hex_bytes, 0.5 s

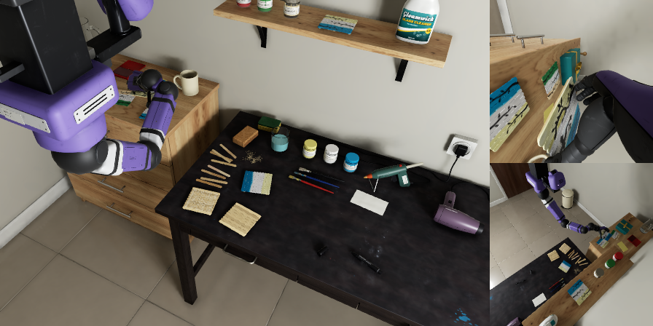R -391 887 1358, 18 66 73, -97 0 25, 93, tips 15 -20 117, 21 108 117, 4 97 123, -12 97 120, -29 96 101. Base. Camera 1143, 1 69 72, 100 -1 0

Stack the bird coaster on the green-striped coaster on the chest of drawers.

80080080080080080001C800800800800800800800800800800800800800800800812E727FD
